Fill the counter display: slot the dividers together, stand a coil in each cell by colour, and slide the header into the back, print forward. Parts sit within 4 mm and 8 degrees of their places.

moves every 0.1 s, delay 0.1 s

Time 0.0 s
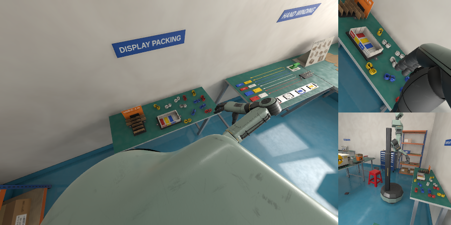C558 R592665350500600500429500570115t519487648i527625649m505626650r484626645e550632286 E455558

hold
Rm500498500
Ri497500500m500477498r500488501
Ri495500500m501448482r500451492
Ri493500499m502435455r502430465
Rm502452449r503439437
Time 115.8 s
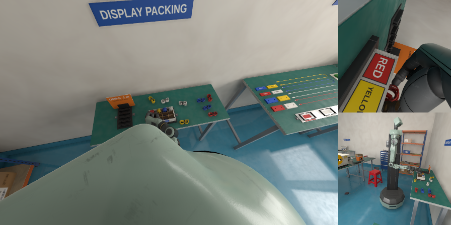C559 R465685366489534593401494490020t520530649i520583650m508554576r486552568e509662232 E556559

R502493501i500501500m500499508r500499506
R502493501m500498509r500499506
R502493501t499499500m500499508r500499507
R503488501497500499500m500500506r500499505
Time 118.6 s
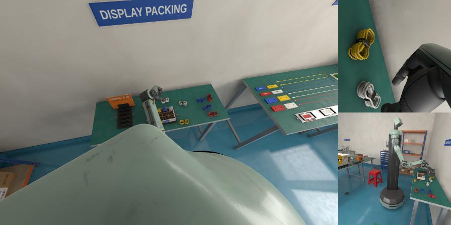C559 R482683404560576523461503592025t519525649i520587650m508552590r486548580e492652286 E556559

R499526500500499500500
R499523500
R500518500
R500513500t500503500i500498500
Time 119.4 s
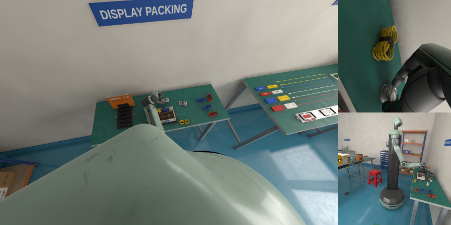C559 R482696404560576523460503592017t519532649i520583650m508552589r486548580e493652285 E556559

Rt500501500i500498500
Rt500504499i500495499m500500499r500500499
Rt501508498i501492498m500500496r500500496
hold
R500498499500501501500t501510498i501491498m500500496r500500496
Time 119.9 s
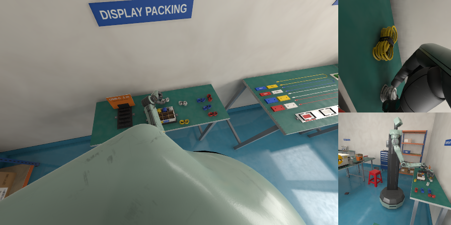C559 R482696404560576523460503592015t519533649i520581650m508552587r486548577e493652284 E556559

R499488499501504503500m500500496r500500497
R499476498504507507500m500500496r500500497
R499468494508514514500m500500496r500501497
R499466490511521521500m500500496r500501497
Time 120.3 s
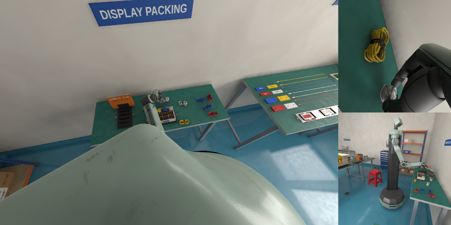C559 R481689403555581522469496595014t520533649i520581650m508552582r486548573e493653283 E556559

R500468486512523523500
R502470483512524523500m500500497r500501497
R503473480513524524500m500501497
R504475477514523524500
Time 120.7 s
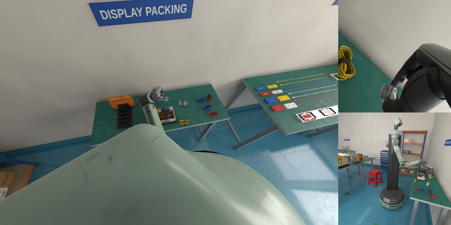C559 R481675397531592523509473596014t520533649i520581650m508553578r486550570e495656277 E556559

R506478473514523524500m500501498r500502498
R508479471514523524500
R510482468515522524500
R512486466516521523500
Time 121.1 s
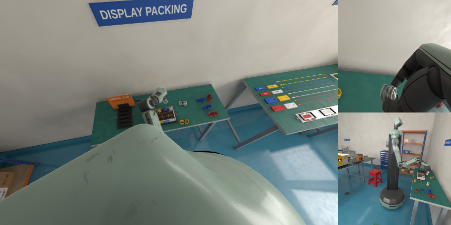C559 R482665385505593537552466578015t520533649i520581650m508554576r486552567e499660264 E556559

R515491465517519523500
R518495464518517522500
R520501467517515521500
R520507472517512520500
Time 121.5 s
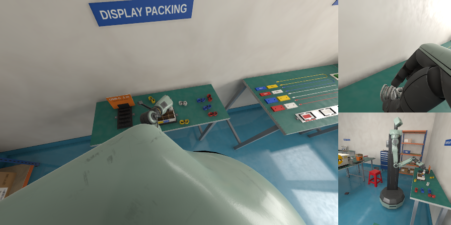C559 R489661371488578562582473551015t519533649i520581650m508554576r486552567e508662244 E556559

R521512476517511519500
R522516480516511519500
R521518484514510518500
R516520490510507514500
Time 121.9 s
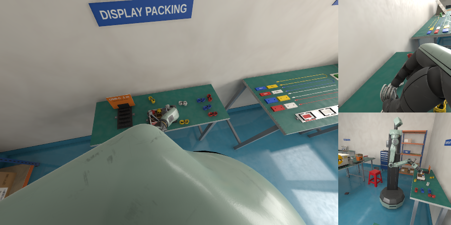C559 R497664362480558579594487533015t519533649i520581650m508554576r486552567e515661229 E556559

R509520495506505509500
R504512498503503504500
R501504500
hold
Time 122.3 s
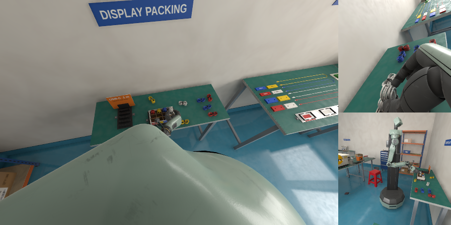C559 R502671360479545587597498524015t519533649i520581650m508554576r486552567e517660222 E556559

hold
R499503505
R498507509
R499508507
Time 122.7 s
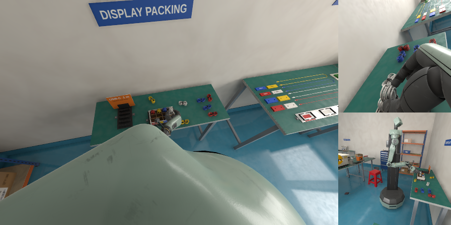C559 R501672361479546587597498524015t519533649i520581650m508554576r486552567e516660224 E556559

R500506502
R501503495
R502502491
R501503497496500499500
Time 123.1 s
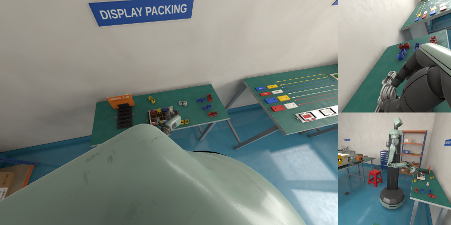C559 R501675361479546586597498524015t519533649i520581650m508554576r486552567e517660223 E556559

R499507506492500498500
R497513512487500497500
R496518514483500497500
R497517510488500498500
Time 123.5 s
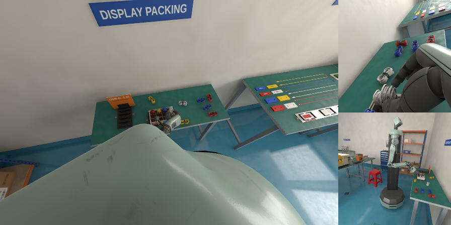C559 R501680364481559579597498524015t519533649i520581650m508554576r486552567e513661231 E556559

R499512503
R501506499
hold
R500500500
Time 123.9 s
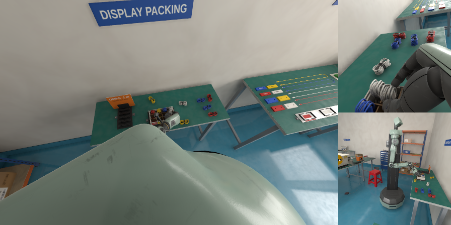C559 R501685365482564574597499525015t519533649i520581650m508554576r486552567e513662233 E556559

hold
Rt502507499i501494499
Rt500502500i500498500
Rt500499500i500501500
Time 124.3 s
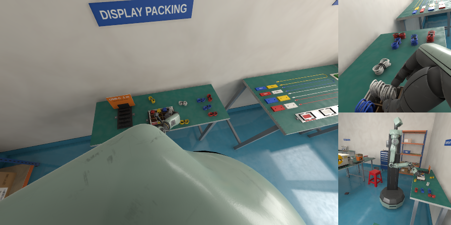C559 R501685365482564574597499525015t520533649i520581650m508554576r486552567e513662233 E556559

hold
Rt500499500i500501500
Rt500499500
Rt500497500i500503500
hold
Rt500497500m500499502r500499502
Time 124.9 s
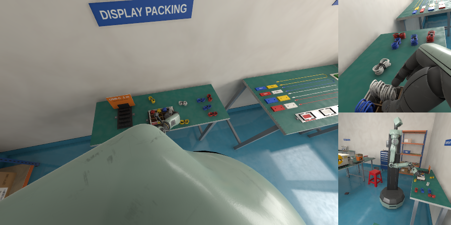C559 R501685365482564574597499525020t520530649i520584650m508554576r486552567e513662233 E556559

Ri500499500m500499507r500498506
Rm500498509r500497508
R501498500m500499509r500498508
R502495500m500500507r500499506
